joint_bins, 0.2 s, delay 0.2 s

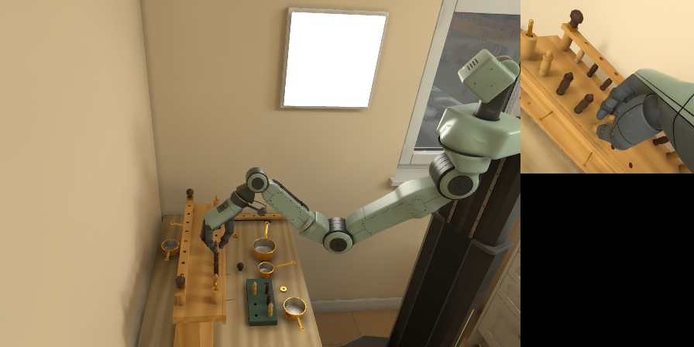R joints 34 42 87 17 -92 -21, 708 -320 291, 6 -1 -100, 99 -11 6, 4, tips 20 44 148, 32 69 150, 8 67 149, -14 52 67. Torso joints 667. Base. Camera 1056 593 1147, -41 -76 -51, -89 45 5

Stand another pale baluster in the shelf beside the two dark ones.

125 141 114 120 113 130 20 128 126 128 128 130 128 128 130 128 128 128 128 128 128 128 128
